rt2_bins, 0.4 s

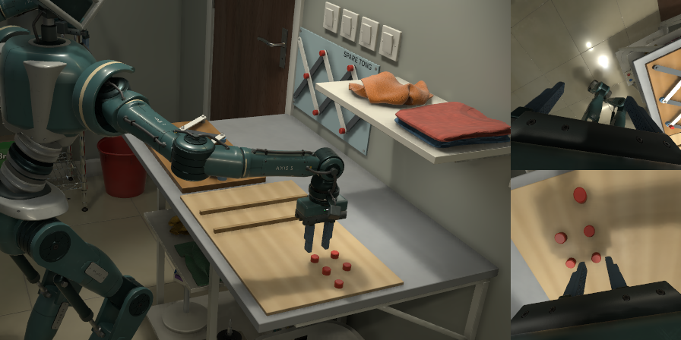R 246 -715 54, 0 0 -100, -91 42 0, 35. L 331 358 253, 0 0 -100, 42 -91 0, 110. Base. Camera -916 -1443 862, 71 57 -42, 65 -76 7

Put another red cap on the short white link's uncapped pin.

0 128 128 125 128 128 128 174 128 128 128 128 128 128 0 128 128 128
